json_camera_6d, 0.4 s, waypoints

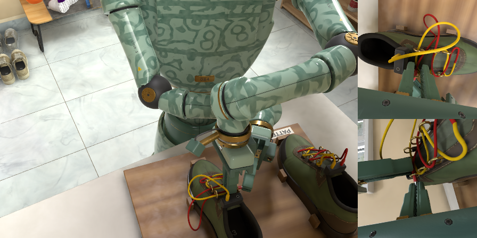R 149 142 825, -28 78 -56, -3 57 82, 2. L 108 139 809, 3 83 56, -24 -54 81, 13. Base. Camera 862, 1 -66 -75
{"right": {"position": [0.149, 0.142, 0.825], "rotation": [-0.959, -0.247, 0.138, -0.030, 0.574, 0.818], "gripper": 0.002}, "left": {"position": [0.108, 0.139, 0.809], "rotation": [-0.970, 0.160, -0.183, -0.241, -0.538, 0.808], "gripper": 0.013}, "base": [0.000, 0.000, 0.000]}

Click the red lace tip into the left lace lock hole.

{"right": {"position": [0.168, 0.140, 0.828], "rotation": [-0.959, -0.247, 0.137, -0.031, 0.574, 0.818], "gripper": 0.000}, "left": {"position": [0.107, 0.117, 0.794], "rotation": [-0.970, 0.161, -0.183, -0.242, -0.538, 0.807], "gripper": 0.013}, "base": [0.000, 0.000, 0.000]}
